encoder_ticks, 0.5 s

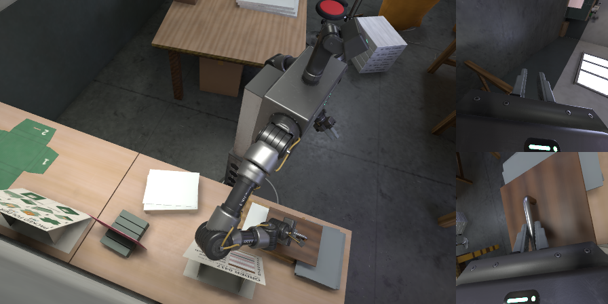R joints -3 70 -44 126 -22 -25 -90, 329 -300 175, 39 45 -80, 25 -89 -38, 13. L joints -55 15 -5 134 12 -19 -82, 257 299 210, 86 0 -50, 50 0 86, 22. Torso joints 939. Base. Camera 184 -790 1386, -24 46 -85, 81 58 8
2018,2840,1544,3478,1798,1763,1020,13,1421,2222,1986,3574,2184,1830,1112,22,939,0,0,2048

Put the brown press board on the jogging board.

1750,2851,1510,3566,2114,1706,790,0,1422,2223,1986,3573,2184,1830,1112,22,939,0,0,2048
